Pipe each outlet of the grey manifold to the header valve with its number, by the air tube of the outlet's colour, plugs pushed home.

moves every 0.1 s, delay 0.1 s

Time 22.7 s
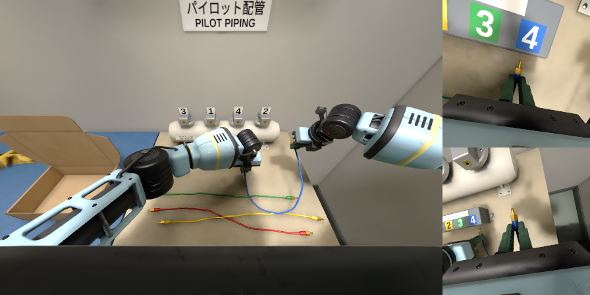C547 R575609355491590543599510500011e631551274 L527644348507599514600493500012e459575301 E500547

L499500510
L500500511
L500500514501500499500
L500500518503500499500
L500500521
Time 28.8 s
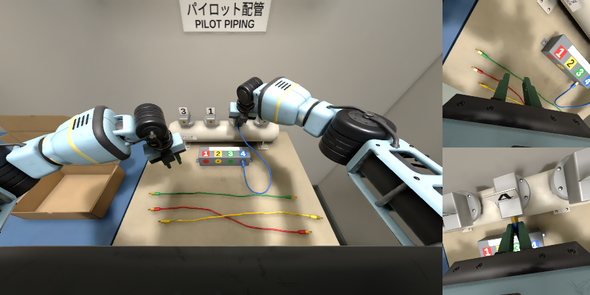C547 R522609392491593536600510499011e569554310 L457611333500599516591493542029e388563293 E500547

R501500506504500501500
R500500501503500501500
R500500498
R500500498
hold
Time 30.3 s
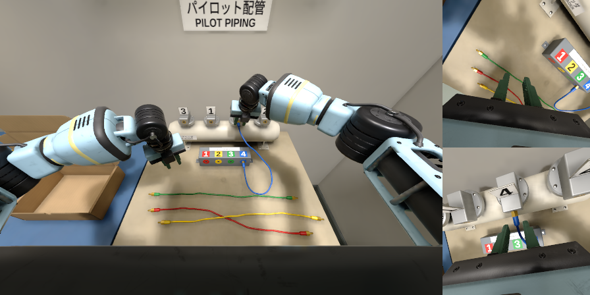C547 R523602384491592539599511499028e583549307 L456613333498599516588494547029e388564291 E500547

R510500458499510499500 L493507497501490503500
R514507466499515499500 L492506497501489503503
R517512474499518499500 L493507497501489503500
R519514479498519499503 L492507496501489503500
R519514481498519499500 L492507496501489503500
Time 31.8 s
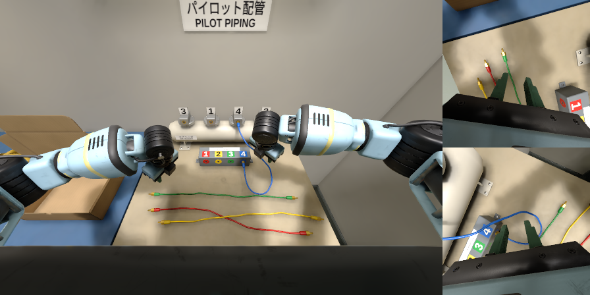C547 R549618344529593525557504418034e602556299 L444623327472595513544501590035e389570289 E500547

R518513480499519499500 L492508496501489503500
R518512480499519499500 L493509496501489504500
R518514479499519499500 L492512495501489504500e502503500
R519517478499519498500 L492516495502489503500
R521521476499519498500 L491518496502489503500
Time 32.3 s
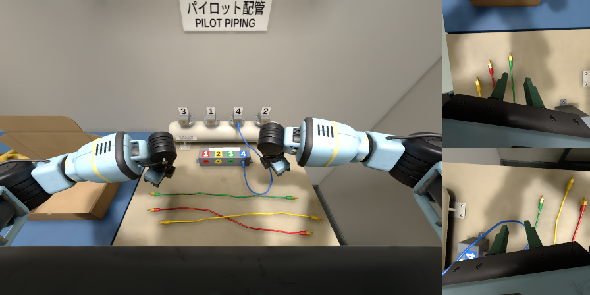C547 R558625333538592511525502403034e607561295 L440629324463593508524501597035e389573289 E500547

R521525475499518499500 L492520495501490503500
R520525476499516499500 L493519496501492502500
R517523480499513499500 L495517497500494501500
R512516486500509499500 L495513498500495501500
R506509493500505500500 L497508499
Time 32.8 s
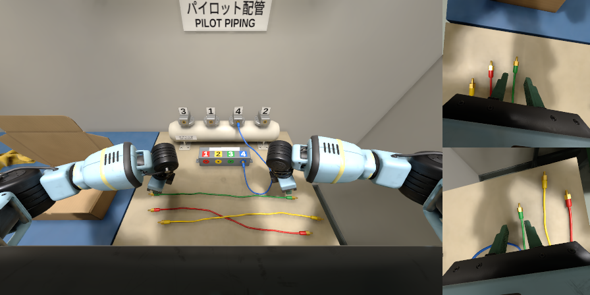C547 R569638321541591498496500400034e612568289 L436639322459591503509500600035e390578287 E500547

R501503497 L499504499
L500502499500499500500
R500500500500500500500
L500500500500500500500
hold
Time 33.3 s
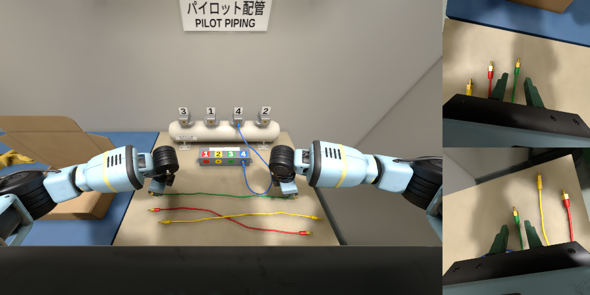C547 R570639320541591497493500400034e613568288 L436640322459591503507500600035e390578287 E500547

hold
R502508500 L497507501500499500500
R503517499500499500500e499504500 L495516502500498500500
R505523499 L493521501500497500500
R506522500 L492520501500497500500
R507519499 L492518501
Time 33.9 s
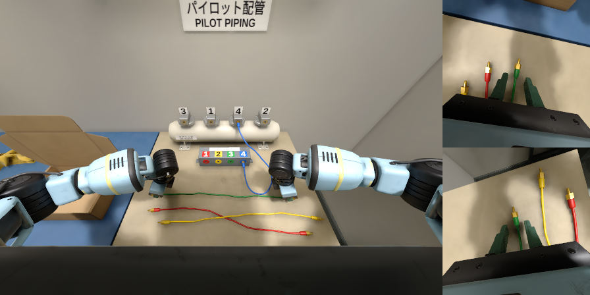C547 R571646320541591497494500400034e613571288 L433647322458591501503500600035e390581285 E500547

R506515500 L494515501
R504509500 L497509501
R501504500 L499504500
hold
R500500500500500500466 L500500500500500500465
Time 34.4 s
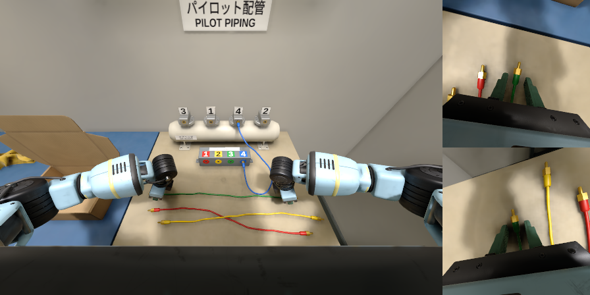C547 R573652320541591498494500400034e613573287 L431652323458591501503500600035e390582284 E500547

L500500500
hold
hold
hold
hold
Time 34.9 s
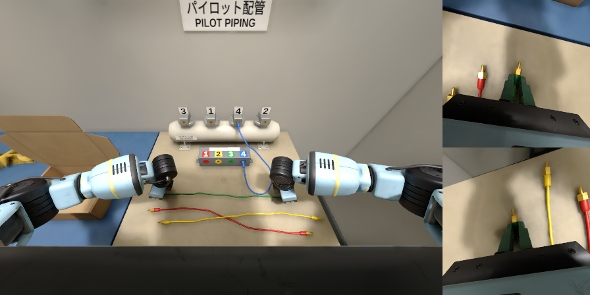C547 R573652319541591497494500400012e613573287 L431652323458591501503500600012e390582284 E500547

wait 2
R498489500500499500500 L501490500
R496476501500497500500 L503479500500501500500
R492466505500492500500 L507469502501506500500
R488463507500487500500 L511466503501511500500e498483507
R483462509501484501500 L513465506500514499500
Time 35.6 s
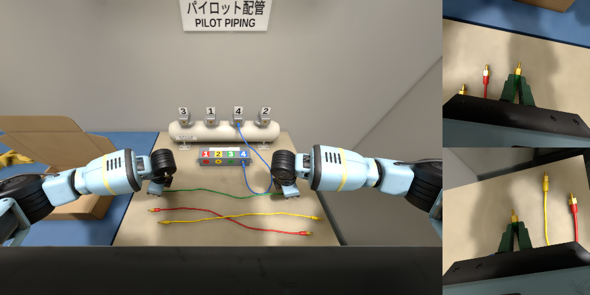C547 R570639321541591502505500400012e614567288 L434641323459591506511499599012e388578286 E500547

R479466510501482501500 L513468509500516499500
R474473509500482500500 L511476512501516499500
R470477509500482500500e484487515 L509483516501516499500
R469480509501482501500 L508488519501517499500
R468481509501481501500 L508490520501517499500
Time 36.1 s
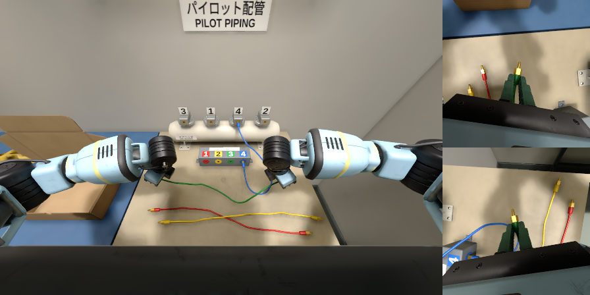C547 R556624326537592517538502408012e608560295 L440629331464592518540498592012e389571289 E500547

R468482509500481501500 L508491520501516499500
R468482509501482501500 L508491520501516499500
R469484509501482501500 L508491520501517499500
R470486508501482501500 L508491520501517499500
R473490507501482501500 L508491520501516499500
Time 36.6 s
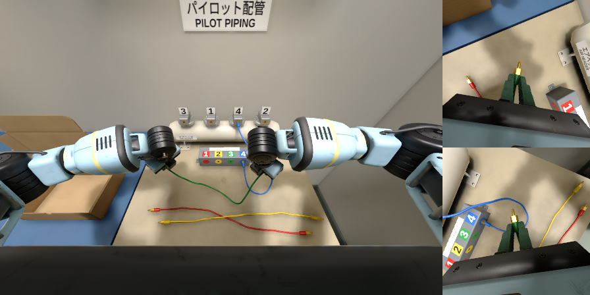C547 R539615331527592529567503426012e599555301 L444624342473592529566496575012e390567291 E500547

R475494507501482501500 L508491520501516499500
R477497506500482501500 L508491519501517498500
R478499505500482501500 L508491519501517498500e499490502
R479500505501481501500 L508490519502516499500
R479500505501481501500 L508491519502516499500
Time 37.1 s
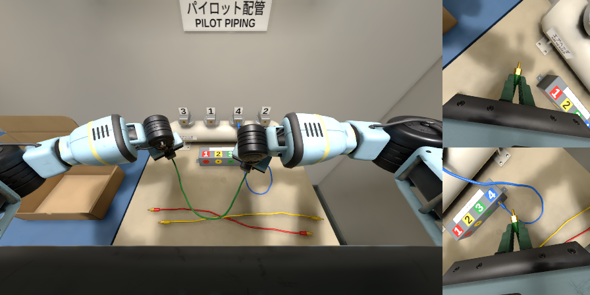C547 R527613335515592537588505453012e594554303 L448619352485592537586493551012e390563293 E500547

R479500505501482501500e493495503 L509491519501516499500
R478502505501482501500 L508491519501516499500
R479509506500482501500 L508491519501517499500
R482520506500482501500 L508491518501517499500
R488534507501486501500 L508490519501516499500
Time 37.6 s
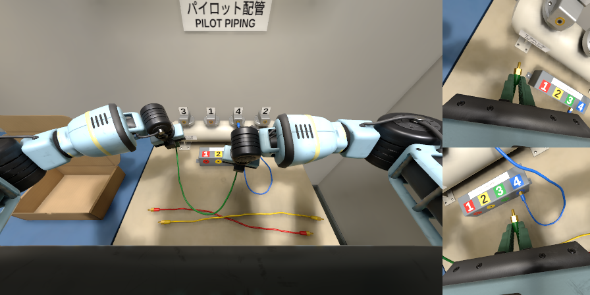C547 R516618338500591541599506485012e590554304 L453614362499591541597491522012e391560294 E500547

R493546507501490501500 L508491519501516499500
R497550506500492501500 L507493522501514499500
R498547507500494500500 L506494525501511499500
R500535512500496500500 L503496525501506500500
R500521517 L501498522500503500500
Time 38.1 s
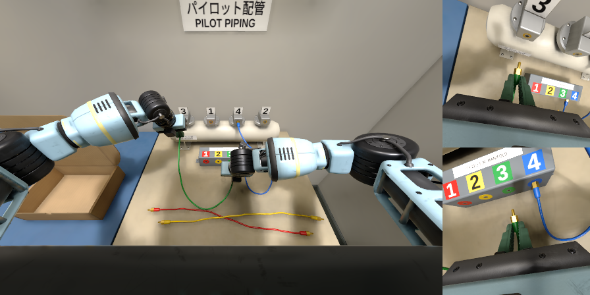C547 R514641342494591541600507499012e587567303 L456611374509591541599490500012e396559297 E500547

R500509513 L500499514
R499503506 L500500507
R500500502
hold
hold
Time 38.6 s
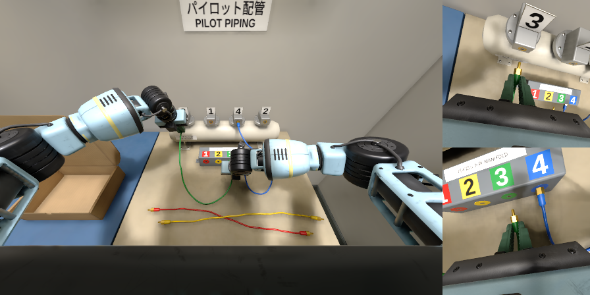C547 R514643346494591541600507500012e586568303 L456611379510591541599489500012e399559299 E500547

hold
hold
R499500507 L500500507
R499500514 L500501514500501500500
R499500514499500500500 L500500514
R499500511 L500500511500501500500
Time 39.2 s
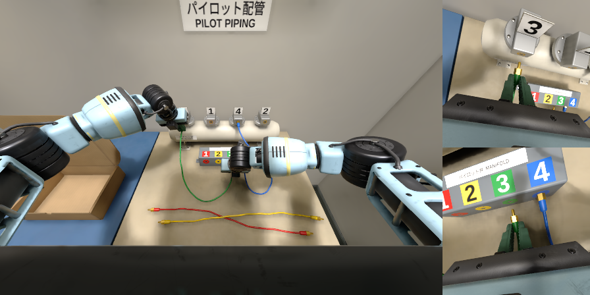C547 R513644351494591540600507499012e584568303 L456611383510591540599489499012e402559300 E500547

R499499509 L500499509
R499499508 L500500508
R500500510501500500500 L500500510
R500500512 L500500512501500500500
R500500515502500500500 L500500515502500500500
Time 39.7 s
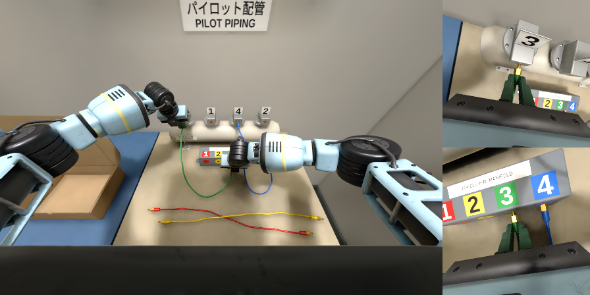C547 R513643356494591540600507499012e582568304 L456611387510591540599490498012e406559303 E500547

R500500518 L500500519
R500500521503500501500 L500500522503500500500
R500500525504500501500 L500500525505500500500
R500500522 L500500524
R500500521 L500500520
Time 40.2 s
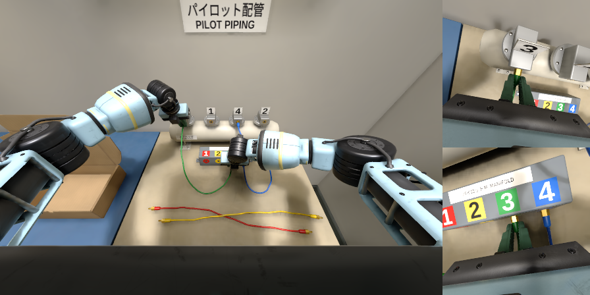C547 R513644359494592539600506499012e580568307 L456611392509592539600491498012e410559307 E500547

R500500514503500501500e500495501 L500500513504500499500
R500500507502500501500 L500500506503500499500
R500500502 L501500501
R500500499501500500500 L501500498502500499500
R500500499
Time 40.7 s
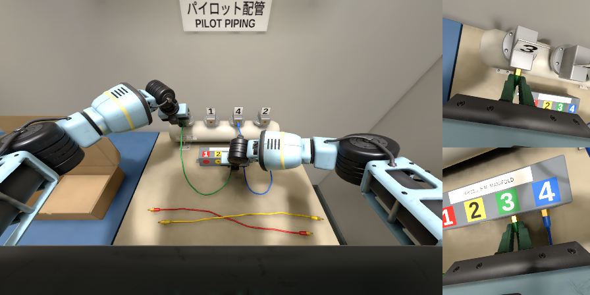C547 R513644356494592540600507499012e582567304 L456611389510591539599490499012e407558303 E500547

hold
hold
hold
hold
R500500497
hold
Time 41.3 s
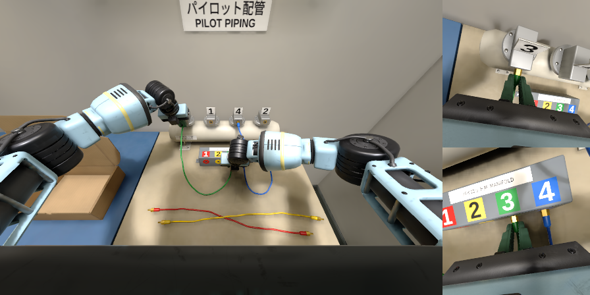C547 R513644356494591540600507499012e582567304 L456611389510591540599490499012e407558303 E500547

hold
R500500496500500500517 L500500498500500500517
hold
hold
L500500499
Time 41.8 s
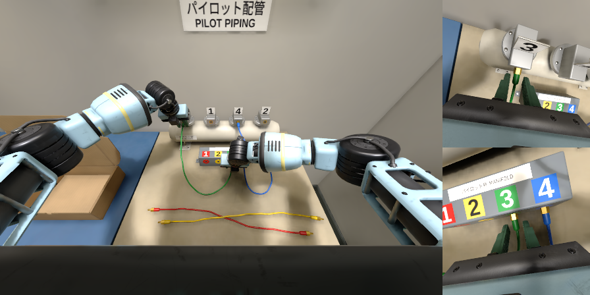C547 R513644356494591541600507499029e582567304 L456611389510591540599490499029e407558303 E500547

R500498500 L500499499
R501489496 L499492496
R502478490 L498484492
R502466483 L499479483
R501460477 L499480473e477488491
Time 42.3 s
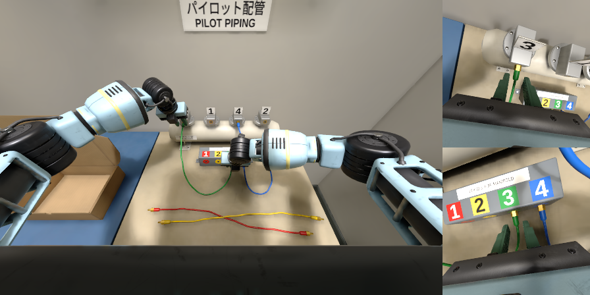C547 R514635351494591541600507499029e586563304 L456606385510591540599490499029e403556301 E500547

R501456473 L500487464500499500500
R502457471499502500500 L501496460499497500500
R509463472499507500500 L501504463499492500500
R518474474499513499500 L501509469499487501500
R524489480499517499500 L500512473498485501500
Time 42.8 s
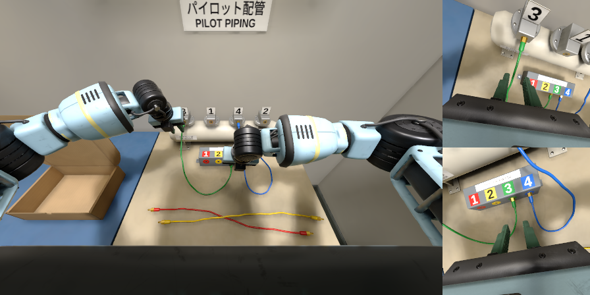C547 R517615337498591540599507489029e593553303 L456604366505591541599490510029e392555296 E500547

R526500487499519499500 L500512475498485501503
R527505491499519499500e510501496 L499513476499484501500
R527506492499519499503e511501495 L499513476499484501500
R527506491499520500500e511503494 L499512476498485501500
R527507491499520500500 L499512476498485500500
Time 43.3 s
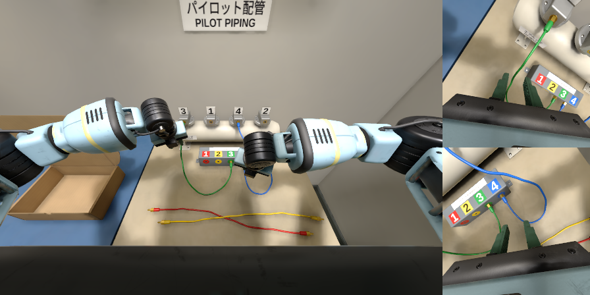C547 R531616331513592537589506455032e600553300 L455610353492592539592492538032e391558295 E500547

R526507490499519499500 L499513476499485501500
R526507490499519499500 L499512476499485501500
R526506491499519499500 L500512476499485501500
R526506491499519499500 L499513475498484501500
R526506490499519499500 L499512475498484501500e504507501
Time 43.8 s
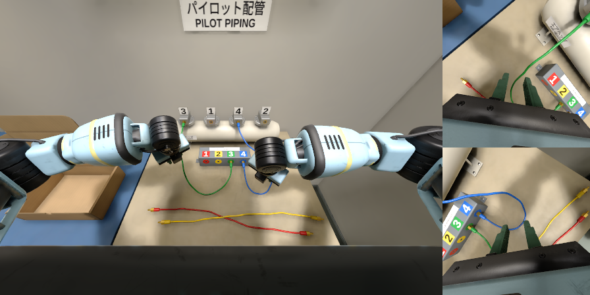C547 R545620326525592529568504427032e606556296 L455617339480592533578494563032e393563295 E500547

R526506489499519500503 L499512475499485501503e504507501
R526506490499519500500 L500512476499485501500
R525507490499519499500 L500513475499485501500
R525506490499519499500 L500512475499485501500
R525506490499519499500 L499513474498484500500e504507500
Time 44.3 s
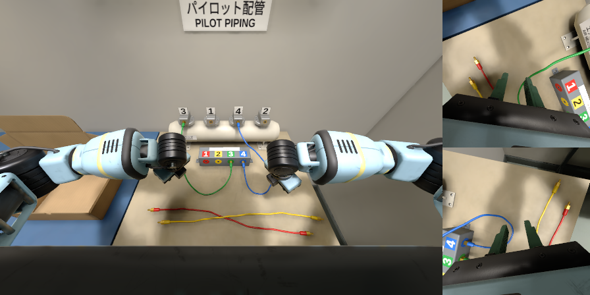C547 R559623320534592516538502408035e613559291 L454623326471592525557497582035e395569294 E500547

R526507489499519499500 L500515471498484500500e504508499
R526509487499519499500 L500517467499485501500e504514497
R528512484499519500500 L500520463499486501500e504519495
R529516480499519500500 L500521462499486501500
R531520476500518500500 L500520463499488501500
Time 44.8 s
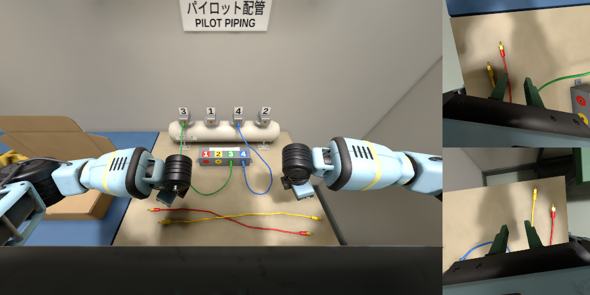C547 R574629312538592502503501400035e622562282 L454633308464592514532499595035e397576292 E500547

R531523474499517499500e520503476 L501519466499490501500
R527521476499515499500 L501516472499492500500
R520516482500511500500 L500513479499494500500
R511511489500506500500 L499508487
R505505495 L500504494500498500500
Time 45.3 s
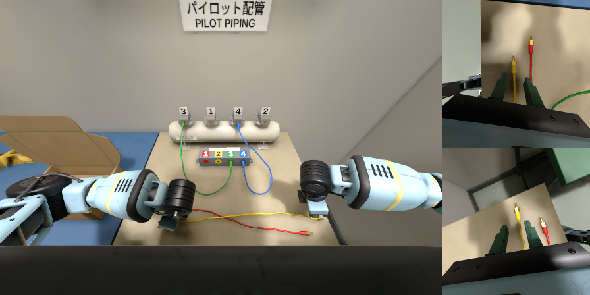C547 R586639301538592492480500402035e630564272 L454640294462592508520500598035e398584289 E500547

L500501499500499500500
hold
hold
L500500500
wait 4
R500500502
hold
hold
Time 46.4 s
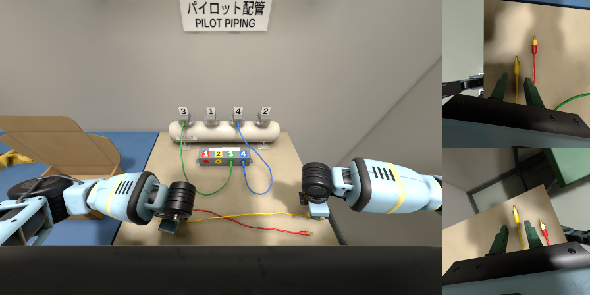C547 R587639301538592492480500402035e630564272 L454641294462592507519500598035e398585289 E500547

hold
R490499502
R479499503500499500500
R474500504499498500500
R476500504499498500500
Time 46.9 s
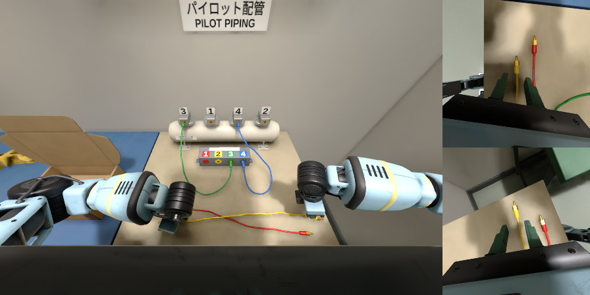C547 R581639302538592493481500402035e626566277 L454641294462592507519500598035e398585289 E500547

R484500502500498500500
R492500501
hold
hold
hold
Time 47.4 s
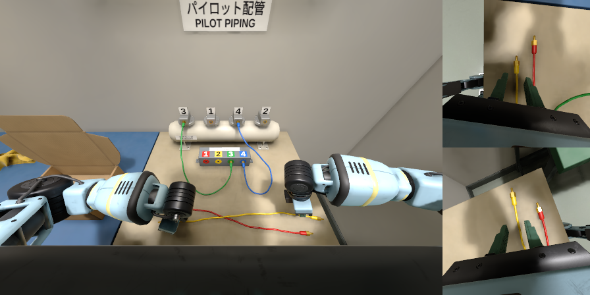C547 R575639303539592493483500401035e622567280 L454641294462592507519500598035e398585289 E500547

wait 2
R508504498500501500500 L498505500500501500500
R517508496 L495511501500502500500
R524512494500501500500 L494515501500503500500
R527514494500501500500 L493516501500503500500
R524517494500501500500 L493515501
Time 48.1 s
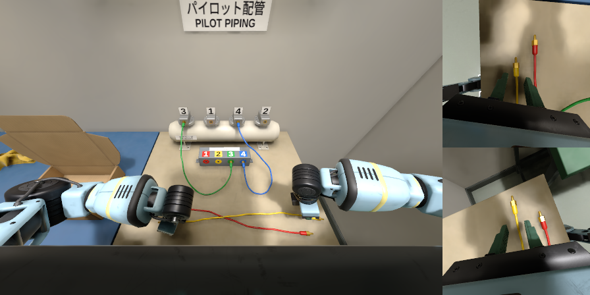C547 R584644301538592492481500402035e628567274 L452646294462592509523500597035e396586287 E500547

R518518496 L494513502
R512517498 L495512501
R507514499e501501499 L496510501
R503509499 L498507500
R501504500 L499503500
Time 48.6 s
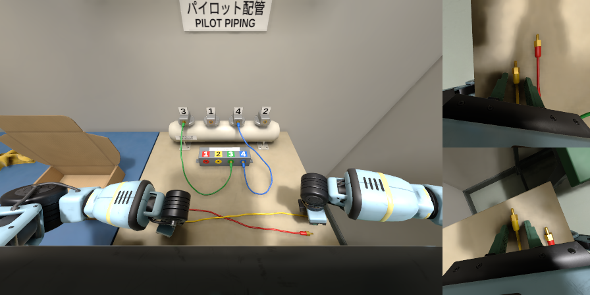C547 R590651299538592492481500402035e630568270 L449652294462592509523500597035e394587284 E500547

hold
hold
R500500500500501500465 L500500500500500500465
hold
R500500500500500500500
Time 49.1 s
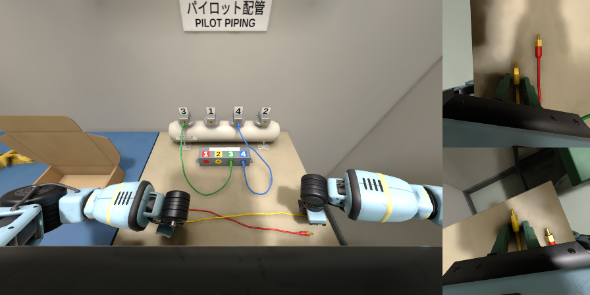C547 R590652299538592492480500402015e630568270 L449652295462592509523500597013e394587284 E500547

hold
hold
hold
R498488501 L502491501500501500500
R496476503500498500500 L504480503500502500500e501490507
R492467512501492500500 L507471510500504500500e504484512
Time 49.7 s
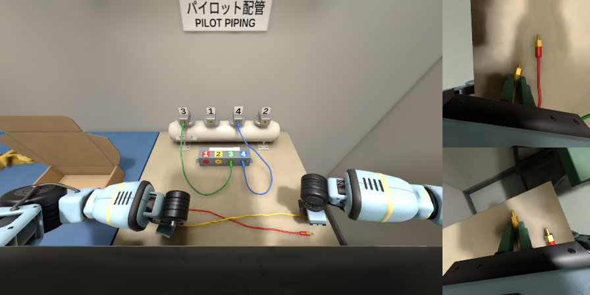C547 R590648300538592493481500402012e630566270 L450649295463592509524500597012e394585286 E500547

R489465520500486501500 L510468518500508500500
R487466526500483501500 L512466524500511500500
R487470527501482501500 L513466528501513499500
R487477527502482500500 L513470530501515499500
R487484526501482500500 L512473530501516499500
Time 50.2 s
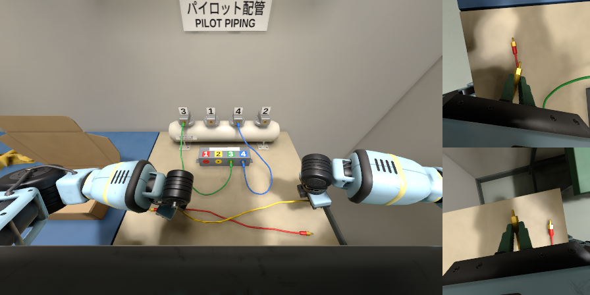C547 R584631311537593504508501400012e628560276 L456632307466592517541499591012e398575293 E500547

R488489527501481501500 L512477529501517499500e505476513
R488491527501481501500 L512480528501517499500e505469513
R488492526501482501500 L512482527501516500500e504472510
R487491527502482501500 L512481527501516499500e504479507
R487492526501482501500 L514485523501516499500
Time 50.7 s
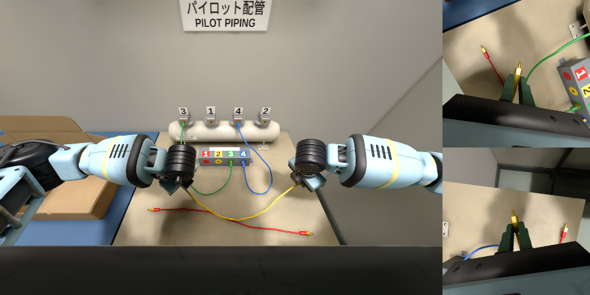C547 R577625326533593518541503409012e624557281 L462621322473592527567498574012e400562299 E500547

R487491526501481501500 L517487521501516499500
R487490527502481501500e495491507 L521489518501516499500
R488492526502482501500 L524493513501517499500
R488491525501482501500 L527496510501517499500
R487491525501481501500 L530498508501516499500
